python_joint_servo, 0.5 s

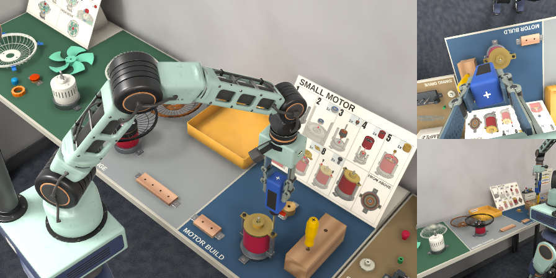R joints 59 28 34 96 -18 62 -31, 441 -272 297, -1 0 -100, -20 98 0, 41. Torso joints 440. Base. Camera -315 -905 1418, 46 55 -70, 76 -65 -1
arm.servo_j([1.023, 0.492, 0.588, 1.683, -0.308, 1.075, -0.535])
arm.gripper.move(0.041)
torso.move(0.440)
base.move(0.000, 0.000, 0.000)

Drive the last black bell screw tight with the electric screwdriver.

arm.servo_j([1.025, 0.505, 0.583, 1.700, -0.312, 1.046, -0.533])
arm.gripper.move(0.032)
torso.move(0.439)
